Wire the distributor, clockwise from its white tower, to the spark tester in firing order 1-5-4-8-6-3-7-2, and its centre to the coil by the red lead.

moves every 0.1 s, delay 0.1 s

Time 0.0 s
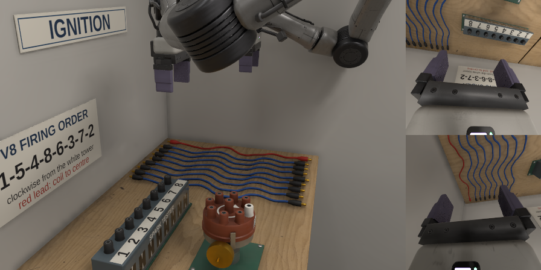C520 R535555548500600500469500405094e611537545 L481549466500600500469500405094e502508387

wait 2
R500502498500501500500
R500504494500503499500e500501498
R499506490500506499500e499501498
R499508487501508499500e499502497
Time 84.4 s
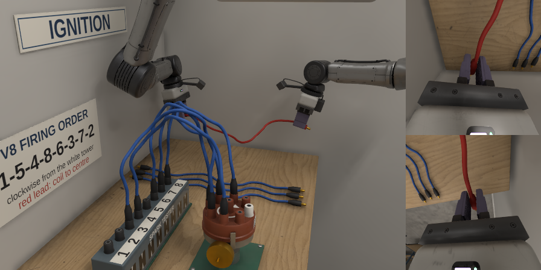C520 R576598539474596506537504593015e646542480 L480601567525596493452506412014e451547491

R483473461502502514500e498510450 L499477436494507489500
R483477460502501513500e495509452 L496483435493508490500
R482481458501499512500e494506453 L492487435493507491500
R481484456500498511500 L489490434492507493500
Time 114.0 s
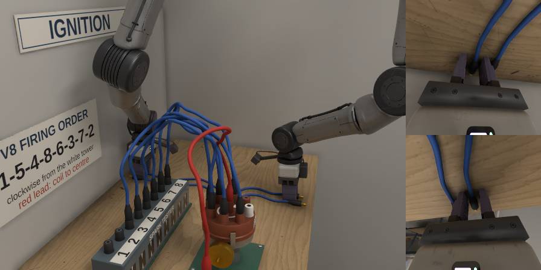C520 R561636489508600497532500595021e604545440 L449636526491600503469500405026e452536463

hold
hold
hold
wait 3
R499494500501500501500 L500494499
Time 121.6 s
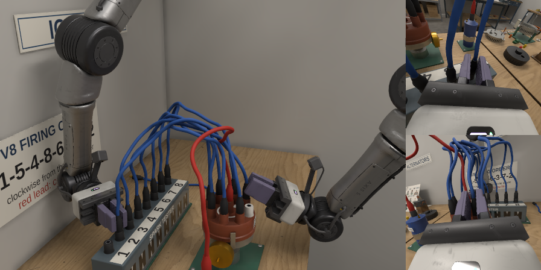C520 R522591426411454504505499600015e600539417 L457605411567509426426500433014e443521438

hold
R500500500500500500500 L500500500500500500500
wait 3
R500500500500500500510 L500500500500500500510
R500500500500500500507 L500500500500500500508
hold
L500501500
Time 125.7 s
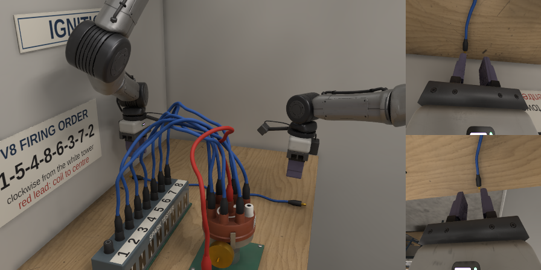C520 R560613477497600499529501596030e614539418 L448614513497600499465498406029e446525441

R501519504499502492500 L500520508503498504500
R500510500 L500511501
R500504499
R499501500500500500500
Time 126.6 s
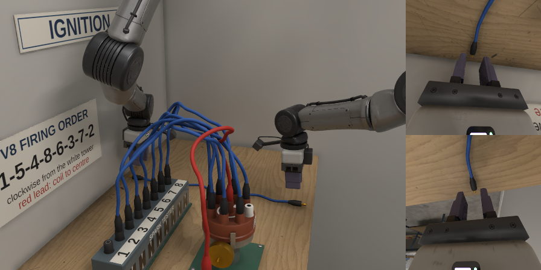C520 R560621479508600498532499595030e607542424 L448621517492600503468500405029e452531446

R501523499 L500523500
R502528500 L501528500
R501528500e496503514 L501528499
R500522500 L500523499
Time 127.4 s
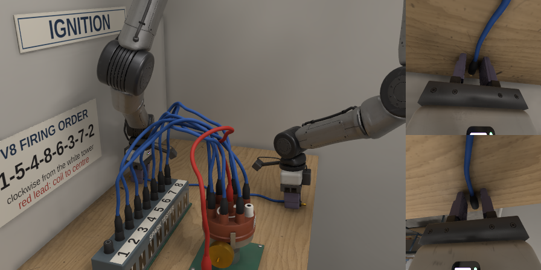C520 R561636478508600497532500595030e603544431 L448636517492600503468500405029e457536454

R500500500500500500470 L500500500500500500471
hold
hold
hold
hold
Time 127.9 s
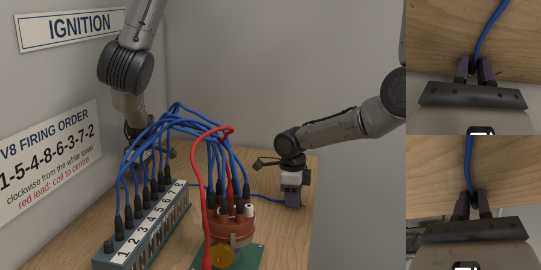C520 R561636478508600497532500595016e603544431 L448636516492600503468500405017e457536454

hold
hold
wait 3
R499494500500500501500 L501494499500500499500
R499486499500500502500 L502487498499501498500
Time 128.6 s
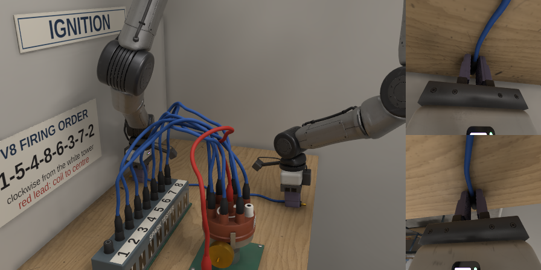C520 R561636478508600497532500595015e603544431 L449636517492600503468500405014e457536454

R498476497500499505500 L504476494496502495500
R496466497501499508500e518494481 L506466490493503492500
R494455493501498512500e524492477 L509456482488505488500
R492447489501496516500e529489474 L512449473483507485500
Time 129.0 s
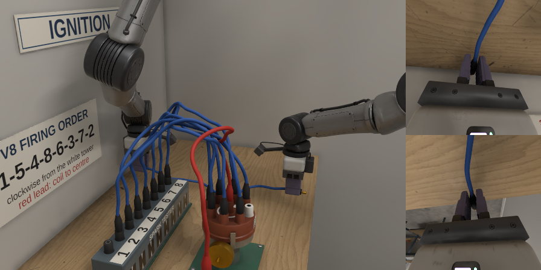C520 R559623477499600498531502595015e608542425 L451624513501600496464496407014e452532449

R490444484501495519500e531487474 L515447465479509482500
R489444481501494521500e532485477 L515449460476511480500
R488446477500493523500e533484479 L514452454475512479500
R486448474499492523500e532483483 L511456448475512480500
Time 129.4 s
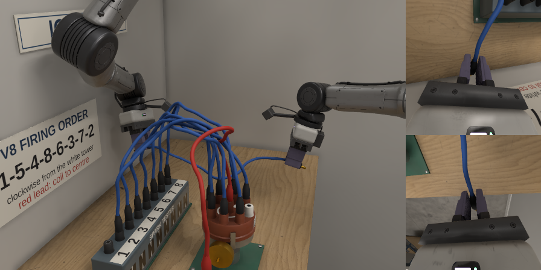C520 R555599470471596498522508597015e621536414 L457601498523590463448480417014e439522443

R484453468499491523500e530483486 L507464441476512481500
R482458465499490523500 L503473438478511483500
R481466462498489521500 L499483435481510485500
R481473461498489519500 L494490435485509486500e484475489
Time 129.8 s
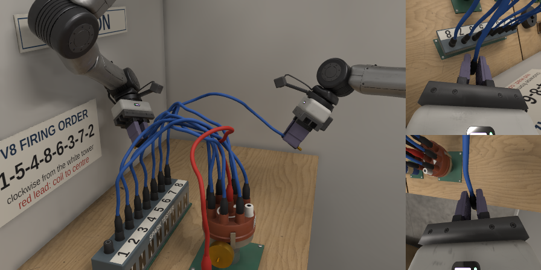C520 R548580456442581491504514599015e634529407 L459587472535565432428472436014e432512438

R481480461498491518500 L490496436487508488500e481474494
R481485462499492517500 L487499437488507489500
R483490463499492517500 L486500437489505488500
R484494463499493517500 L485501438491504487500
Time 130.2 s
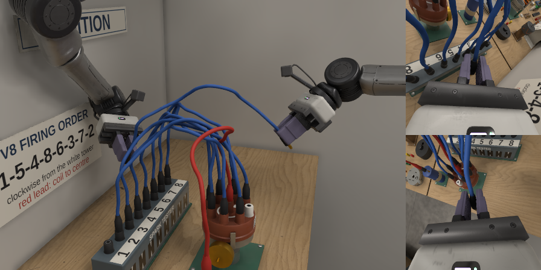C520 R540571439425562480486515598015e640524404 L455586444537543417417475450014e426502434

R483498465500495517500 L484503440492503487500
R484502466500497518500 L483505441492502487500
R485508471501501518500 L485508447492500487500
R487514478501504517500 L489511457494498488500
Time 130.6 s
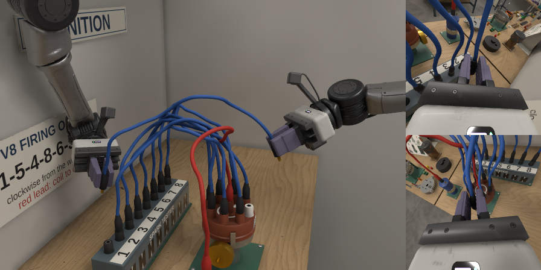C520 R533571424412541475477510597015e643524405 L447587417541524412411487456014e426499430

R490517486501505514500 L494512471497497491500
R493517493501506511500 L498512482499496494500
R493518496501508510500 L503513489499494495500
R491519497502508509500 L507513491499492496500
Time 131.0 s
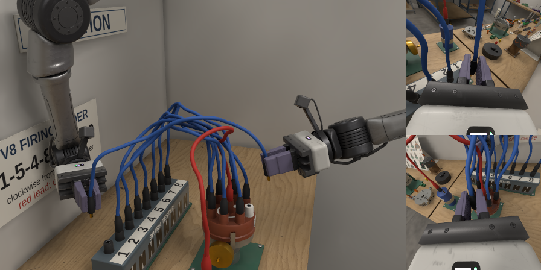C520 R529579419404523483484504599015e642527409 L445592406548514414413496451014e430505431

R488518498502508509500 L511514492499490496500
R485517500501508509500 L515513492499488496500
R485513500501506506500 L516509493500489498500
R487507500 L513505493500492499500
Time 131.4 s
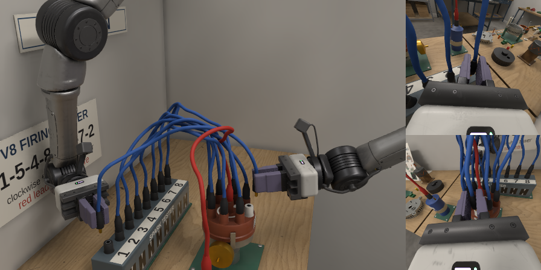C520 R523587418401510496496501600015e629528402 L451598402563509423422500437014e437513432

R493503500 L507503496
R498501500500500500500 L503501500500499500500
R500500500
hold
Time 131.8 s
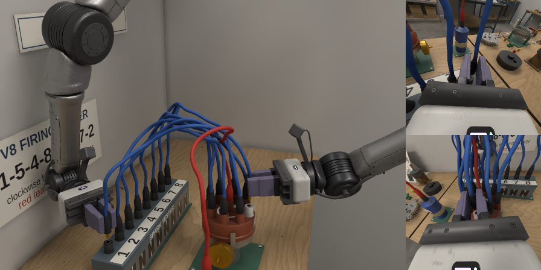C520 R520588418400509497497500600015e624529401 L454599401567509426426500433014e440515432

hold
hold
R500503499 L500502499
R500507499500500501500 L500505498
R500508499 L501507499
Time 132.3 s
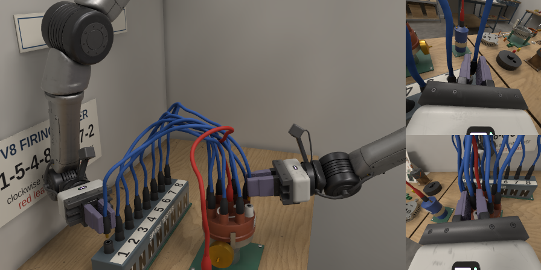C520 R520588418400509497497500600015e624529401 L453599400566509426426500433014e440515432

R500508500 L501507501
R500507500 L500507501
R500505500 L500505500
L500503499
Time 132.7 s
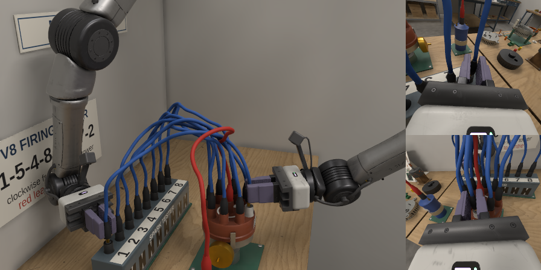C520 R520591417400508497497500600015e621530402 L453602400567509426426500433014e442519435

hold
hold
R500504500500500499500 L500504500
R500507500 L500507500501500501500
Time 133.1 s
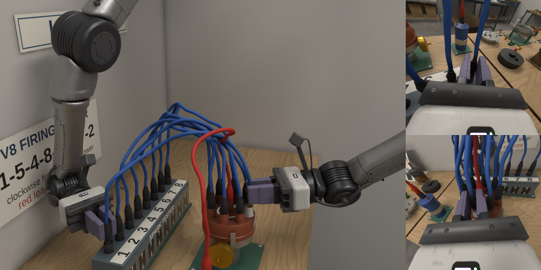C520 R521592418400508497497500600015e621530402 L453603400567509426426500433014e442519435

R502510500500500498500 L500508501502500501500
R504512500500500496500 L501509502503500502500
R505512501 L501508503
R506511501501500496500 L501507504502500502500
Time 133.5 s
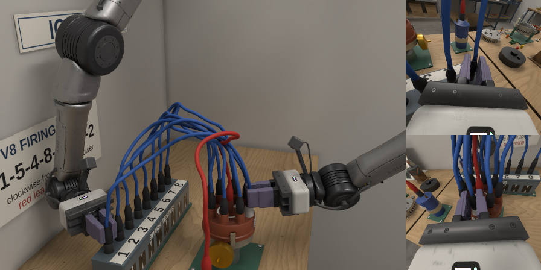C520 R521594418401509497497500600015e620530402 L454605400567510426426501433014e444521437

R506512501 L501508504
R506511501 L501507504
R503507500500500497500e503502503 L500505502501501501500
R500502500499500499500 L500502500500501500500
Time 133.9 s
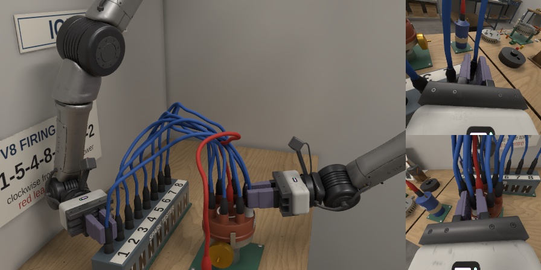C520 R521594418400509497497500600015e620530402 L453605400567509426426500433014e444522437

R500501500
hold
R500501500500500500500
hold
hold
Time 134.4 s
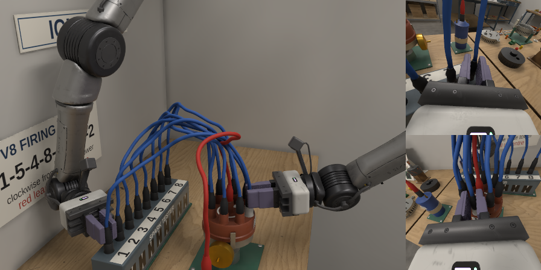C520 R521594418400509497497500600015e620531403 L453605400567508426426500433014e444522438

R500500500 L500500500500500500500
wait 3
R500500500500500500510 L500500500500500500510
R500500500500500500508 L500500500500500500508
R500501500 L500501500
hold
L500501500501500501500
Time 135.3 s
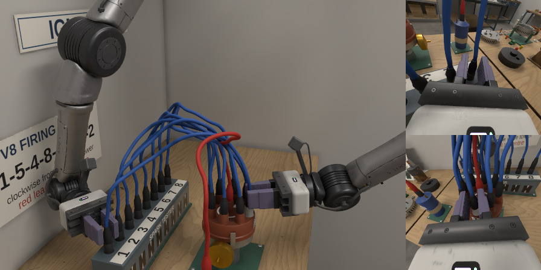C520 R521595418400509497497500600024e620531403 L453605400567508426426500433024e444522438

R500500500
L499500499500500500500
L500500500
hold
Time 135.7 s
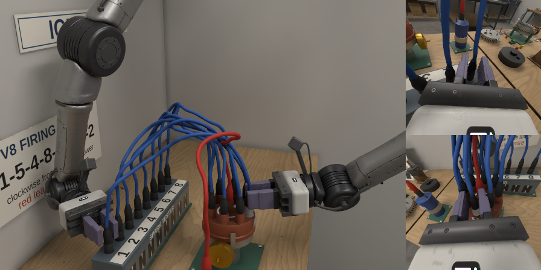C520 R521595418400509497497500600023e620531403 L453605400567509426426500433022e444522438

hold
hold
R504499500 L497499503500501500500
R510496501 L494497506500503500500
R518491502500499497500 L487495509503508503500
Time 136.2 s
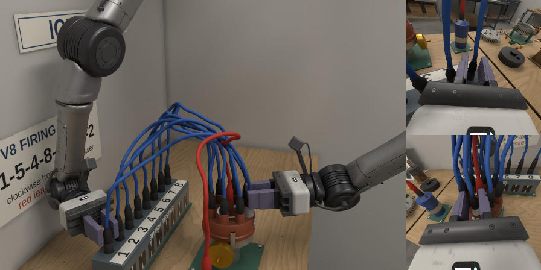C520 R521594418400509497497500600023e621531403 L453605401566509426425500434022e444522438

R524486505500497493500 L482494512506512507500
R528483510500496489500 L479492517510515512500
R529481518500495486500 L482493525513515516500
R526484523500496487500 L489494530512510517500
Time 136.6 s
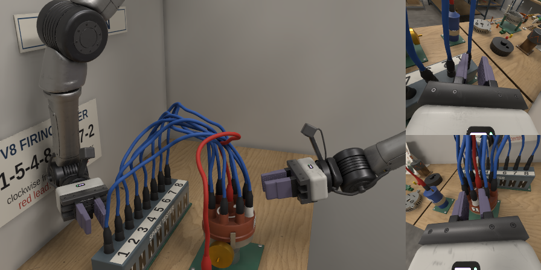C520 R531589420402519493493501600023e635527404 L446602406551522417415497447022e435512433

R521490527500498489500 L498498534510503515500
R518495530500498489500 L503500538509498514500
R518499534500499487537 L506501544510495514537
R518504537500500485500 L508502549511493514500
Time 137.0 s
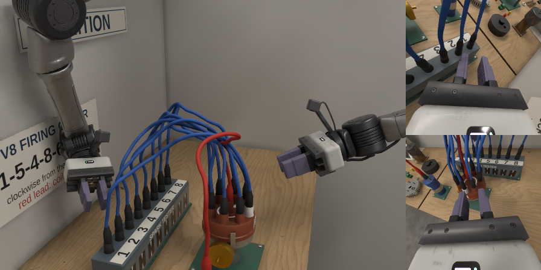C520 R541584431408537488488502599023e652526418 L444601421536546419414484452022e428502431

R518507537500501484500 L508502550512491514500
R515509534500502484500 L507502546512491512500
R512509529500503486500 L505502540511493510500
R508507520500502490500 L503502528508495507500
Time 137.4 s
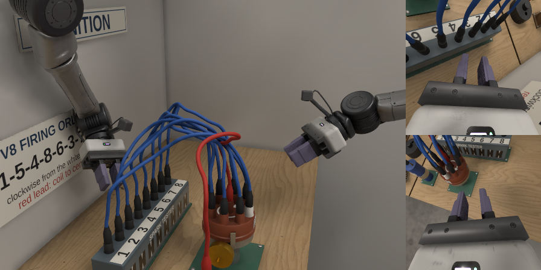C520 R549586447419557489490504599030e652526418 L447601442533566433424477439022e428501430

R506505513500502493500 L502501519506496504500
R504502507500501496500 L502501509503498502500
hold
R500500500
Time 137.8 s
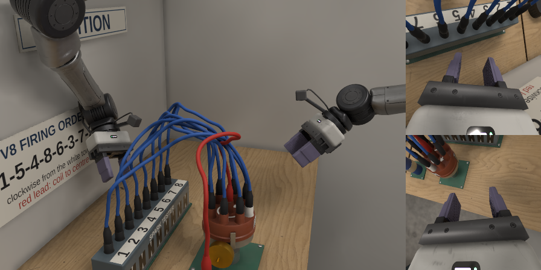C520 R551588454425566491493505600060e650527418 L448602451532575441430477433050e429502430

hold
hold
hold
hold
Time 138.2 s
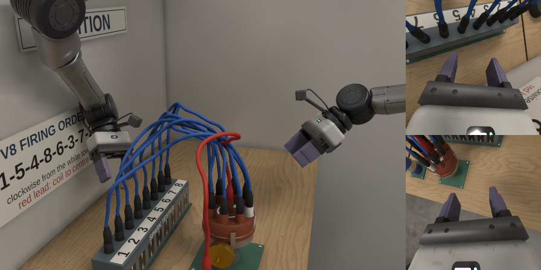C520 R551588454426566491493505600060e650527417 L448602451532575441430477433059e429502430

hold
hold
hold
hold
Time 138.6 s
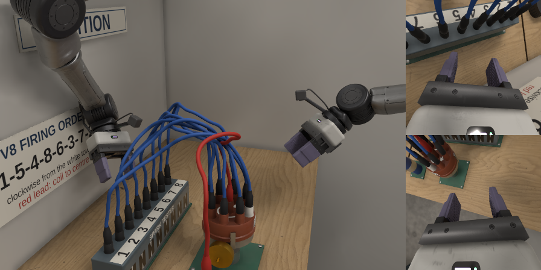C520 R551588454426566491493505600060e650527417 L448602451532575441430477433059e429502430

hold
hold
hold
hold
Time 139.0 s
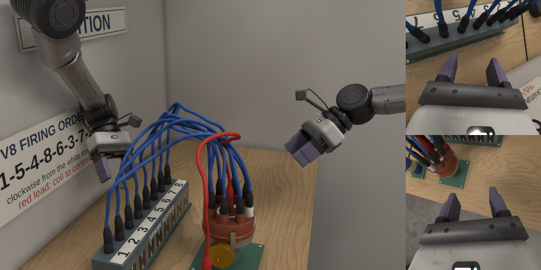C520 R551588454425566491493505600060e650527417 L448602451532575441430477433059e429502430

done
